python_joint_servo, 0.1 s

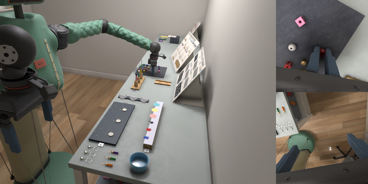R joints 19 108 -6 123 112 -91 30, 508 -538 1192, 0 0 -100, 0 -100 0, 110. L joints 76 84 -87 104 -94 79 30, 635 643 877, 0 0 -100, 18 -98 0, 12. Torso joints 654. Base. Camera 834 -859 1526, -18 86 -48, 97 23 4
right.servo_j([0.325, 1.892, -0.096, 2.155, 1.957, -1.596, 0.522])
right.gripper.move(0.110)
left.servo_j([1.323, 1.473, -1.523, 1.819, -1.643, 1.380, 0.531])
left.gripper.move(0.012)
torso.move(0.654)
base.move(0.000, 0.000, 0.000)

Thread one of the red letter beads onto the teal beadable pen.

left.servo_j([1.324, 1.474, -1.521, 1.818, -1.642, 1.383, 0.530])
left.gripper.move(0.008)
